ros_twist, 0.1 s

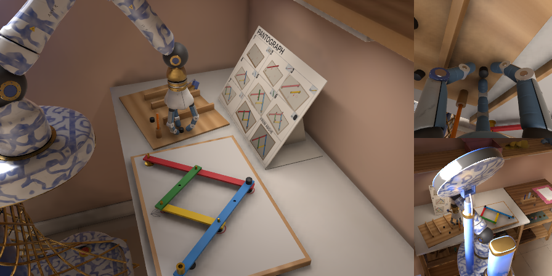R 497 90 26, 0 -1 -100, 15 -99 1, 30, tips 0 -23 147, 20 11 146, -20 11 147. Base. Camera 304 -838 705, 23 76 -61, 95 -30 -2

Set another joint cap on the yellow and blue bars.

twist: {linear: {x: 0.000, y: 0.000, z: 0.000}, angular: {x: 0.00, y: 0.00, z: 0.00}}
gripper: {position: 0.021}
thumb: {thumb_x: 0.000, thumb_y: 0.030, thumb_z: 0.000}
index: {index_x: -0.020, index_y: -0.010, index_z: 0.000}
middle: {middle_x: 0.010, middle_y: -0.010, middle_z: 0.000}
cmd_vel: {linear: {x: 0.000, y: 0.000}, angular: {z: 0.00}}
